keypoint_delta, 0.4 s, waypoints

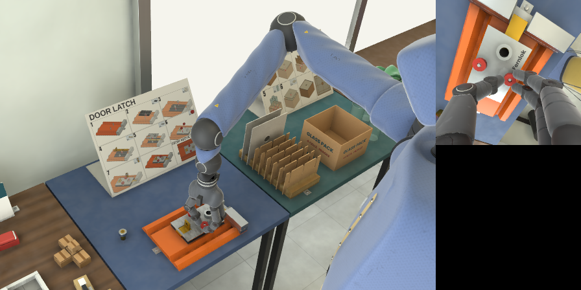R 42 1225 1088, 0 100 0, 89 0 -46, 14, tips 0 -19 176, 15 18 178, -15 17 178. Base. Camera 1283, 4 64 77, 100 -7 0

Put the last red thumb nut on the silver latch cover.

R502501501524499503475499496t500508497i500495499m500495499 B500500500
